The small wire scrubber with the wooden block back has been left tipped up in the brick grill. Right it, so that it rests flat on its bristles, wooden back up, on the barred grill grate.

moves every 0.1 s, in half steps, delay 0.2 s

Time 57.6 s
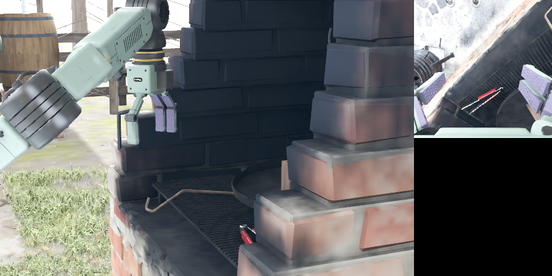C512 R471567581500600500541500591120e437540504

hold
R504502502503504499500
R512504504507512499500
R520508506513520500500
R526510507521528500500
R529512509523532499500
R530512512523532499500
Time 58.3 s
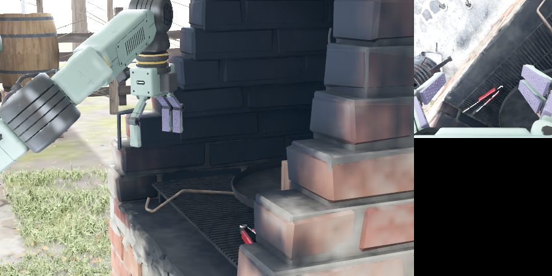C512 R475569582501600509553492585120e437543502

R530514512522532498500
R531514510521532500500
R531512510522530501500
R531510510523530499500
R529512509523532499500
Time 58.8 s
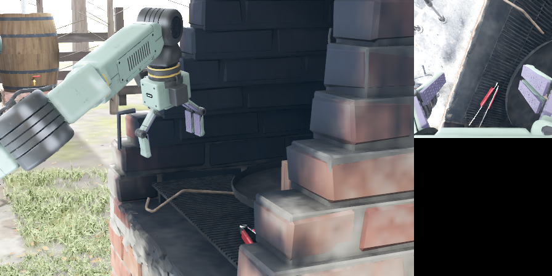C512 R483572585506596528575477563120e435548497

R529512509523532499500
R531512510523532499500
R533512511522532498500
R531512510522532498500
R529512509522532498500
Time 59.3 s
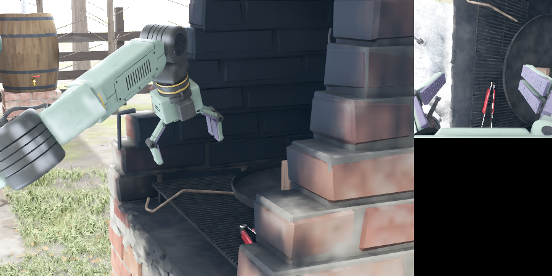C512 R490575587516589542588467536120e433553492

R531512510523532499500
R531512510523532499500
R531512510523532499500
R529512509523532499500
R529512509523532499500
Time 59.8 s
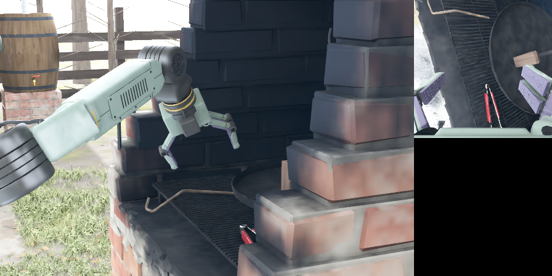C512 R499578590533578553593463498120e429558487

R531510510523532499500
R531512510521532500500
R530512507522532498500
R529512509523532499500
R529510509523532499500
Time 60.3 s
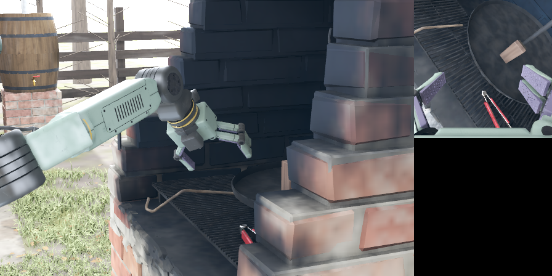C512 R507582593549567555587466464120e427559486

R531512510523532499500
R529512509521532500500
R529512509521532500500
R529512509523532499500
R529514509523532499500
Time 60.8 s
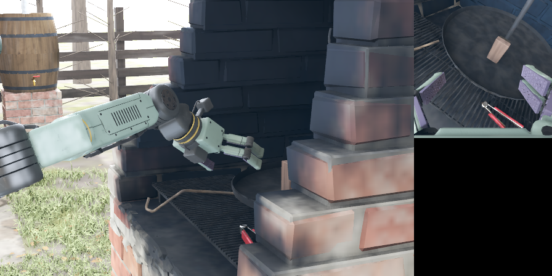C512 R515585595565556551572476434120e428556487

R530514507523534499500
R531512510523534499500
R529512509523532499500
R528512508521530500500e538536522
R524510506516526500500
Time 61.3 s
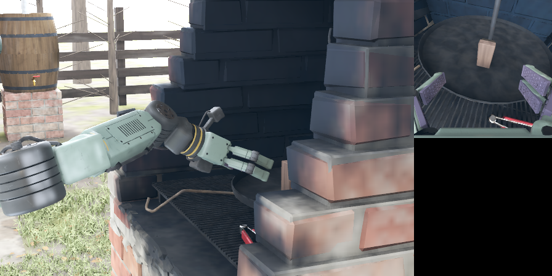C512 R523588597579546540549492413120e437566491

R525510509512518499500
R530516512
R528514508
R514508503500502500500
R502500501
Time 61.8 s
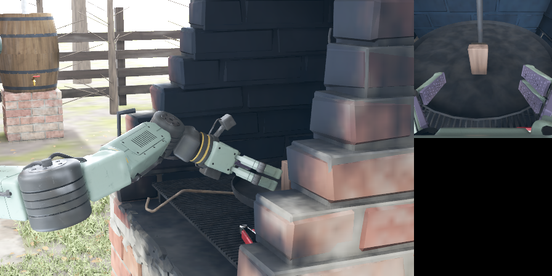C512 R530592600584542533537500407120e444572496

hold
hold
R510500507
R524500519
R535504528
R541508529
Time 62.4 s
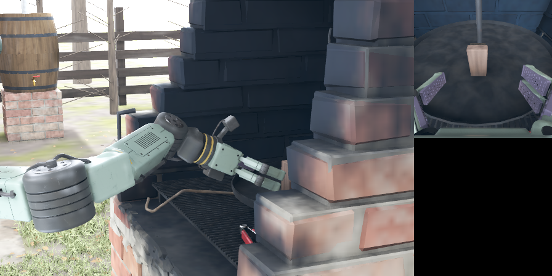C512 R532592601585542533536500407120e446572499

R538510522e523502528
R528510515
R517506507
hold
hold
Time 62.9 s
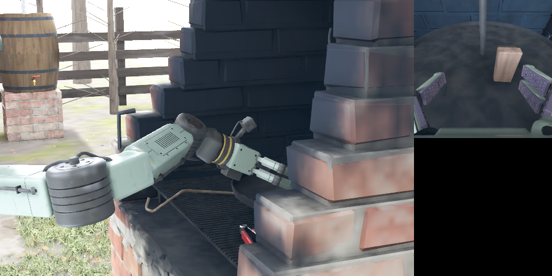C512 R541594607585542532536500407120e451573504

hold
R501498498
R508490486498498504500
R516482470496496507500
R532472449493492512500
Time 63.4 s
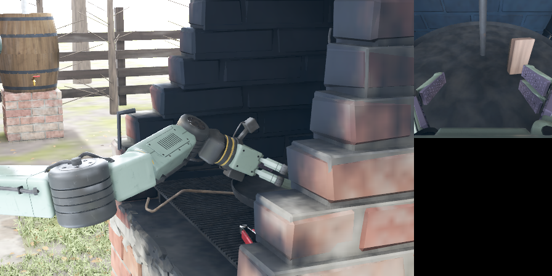C512 R542594607584543533536500407120e451572505

R546472439492490519486
R560480443490488522500
R563494459490488524474
R557512478490488522500
R545524497493492517475
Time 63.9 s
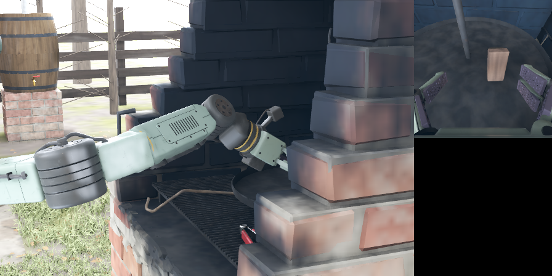C512 R553588594574557536544500410109e449563505

R532524508495496509500
R522520510
hold
R504504502
R500500500
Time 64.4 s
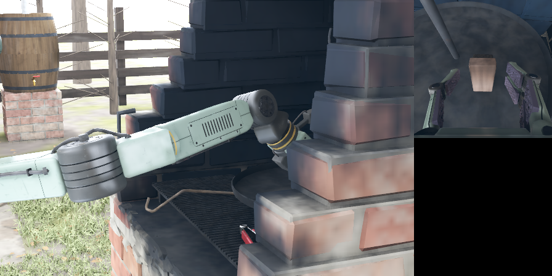C512 R562593593565566537548501412080e455565512

hold
R500500500500500500460
R500500500500500500460
R500500500500500500460
R500500500500500500460
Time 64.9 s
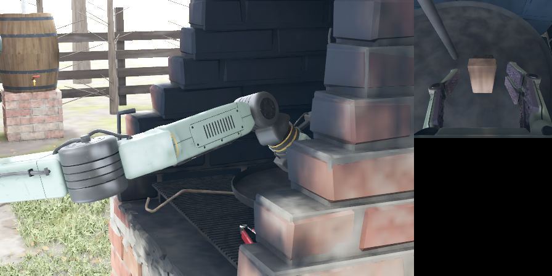C512 R563593593566566536548500412077e455566512

R500500500500500500460
R500500500500500500460
R500500500500500500460
R500500500500500500460
hold
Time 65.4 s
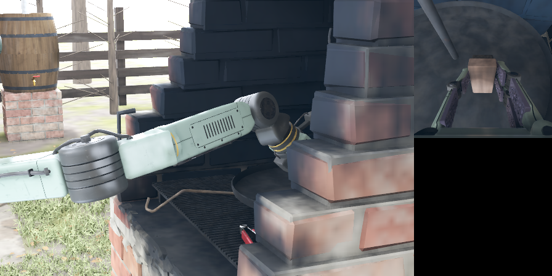C512 R563593593566566536548500412040e455566512

hold
hold
hold
R491478504497498501500
R480456512494494503500
R464444521485486508500
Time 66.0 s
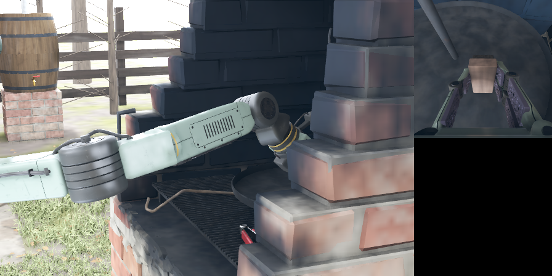C512 R563593593566566536548500412039e455565512

R451450528476480510500
R442458532471476512500
R436466534470474514500
R438476535473474513500
R437482537473474513500e508476536
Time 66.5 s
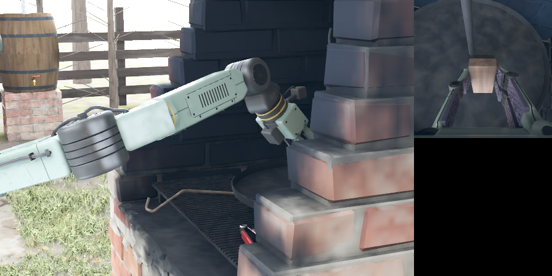C512 R551581600555577533562489422039e455553519

R435488538470474514500e514490542
R435492538470474514500e519500544
R438496535470476514500e518502546
R440498536472476514500
R441502534473476513500
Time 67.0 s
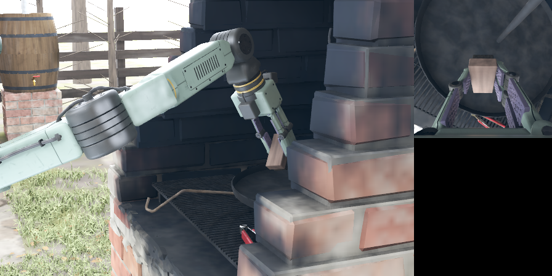C512 R534577609539590522580480443039e458550529

R441504534471474512500
R442510532470474514500
R444512533470474514500
R445516532473476513500
R447516531473476513500
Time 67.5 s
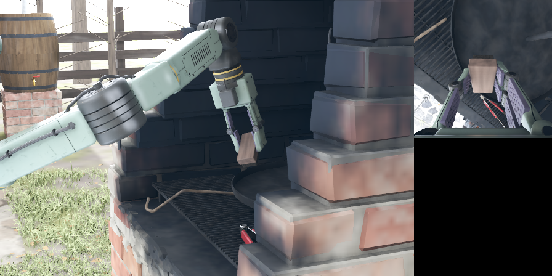C512 R520577617526596507591478466039e459546540

R448522529470474514500
R451526528470474514500
R456532527473476513500
R457536525473476513500e501502553
R461546522471474512500
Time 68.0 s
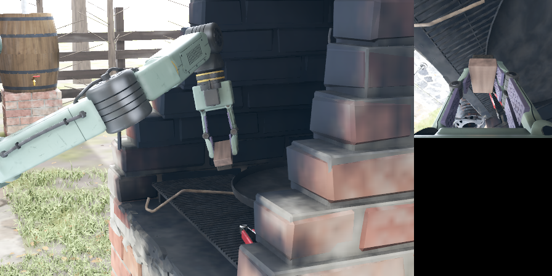C512 R505584625515598484599484496039e461545556

R466550521471474512500
R474558515476478512500
R480560512479482509500
R487554507486488506500
R494546503492492502500
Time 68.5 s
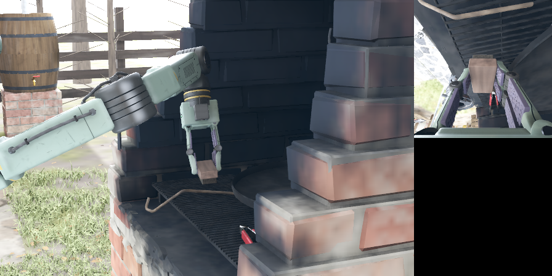C512 R496597631510592463598497519039e462549569

R500526500
R500508500
hold
hold
R500512500499500502500
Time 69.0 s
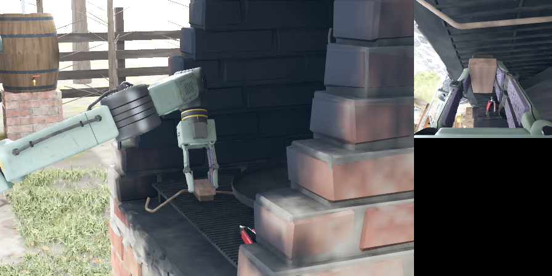C512 R495605631511590459597500525039e463552570

R500526500497500501500
R500532500
R500526500498500499500
R500518500498500499500
R499512502
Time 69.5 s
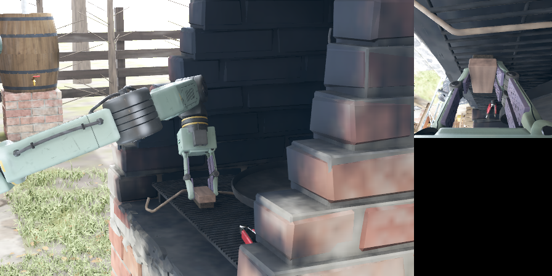C512 R495610631510590457597500525039e464554571

hold
hold
R500506500500500500517
hold
hold
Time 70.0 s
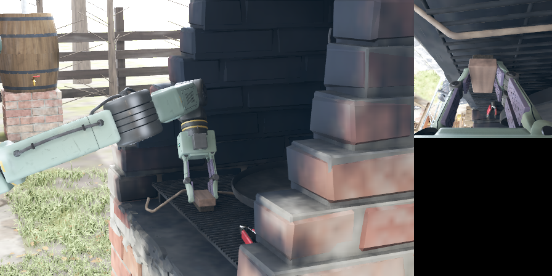C512 R495611631511590457597500525039e464555571

hold
hold
hold
R499488502
R497468501
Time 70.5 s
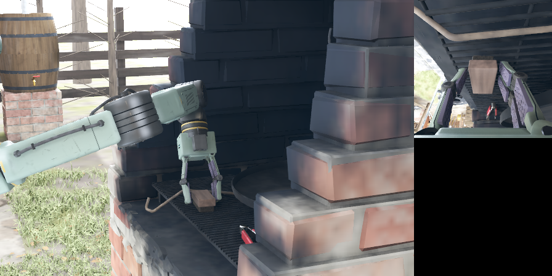C512 R495612631511589457597500524056e464556571

R492440498504500502500
R482414491508500502500
R469404481516500504514
R452406472526500507500
R444422468526502507540
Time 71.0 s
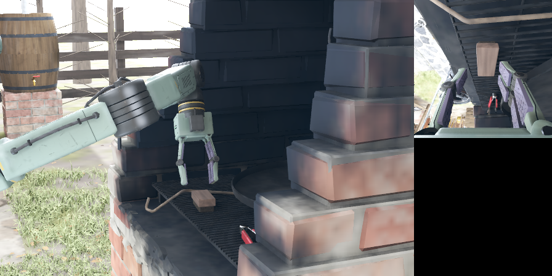C512 R492598630510591461597500525056e462550569

R446442469518502505540
R460468477507500504540
R482488488503500504540
R495498497501500503534
hold
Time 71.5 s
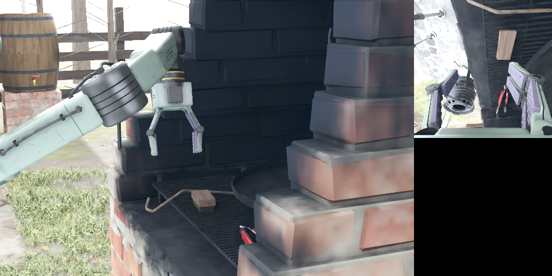C512 R480582623506597476597500525095e458541551

hold
hold
hold
hold
hold
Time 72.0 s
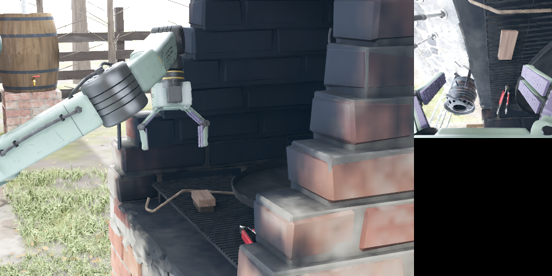C512 R480582623506597476597501525120e458541551

hold
hold
hold
hold
hold
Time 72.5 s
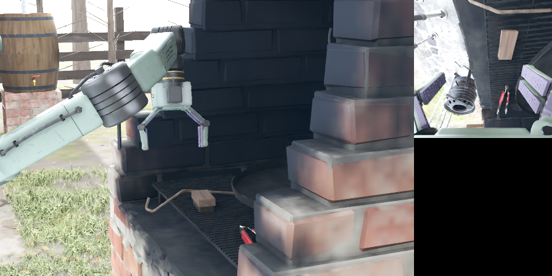C512 R480582623506597476597501525120e458541551

hold
hold
hold
hold
hold
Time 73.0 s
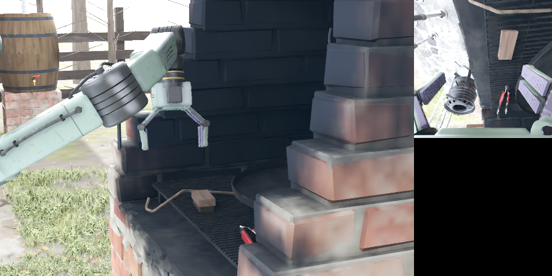C512 R480582623506597476597501525120e458541551

done
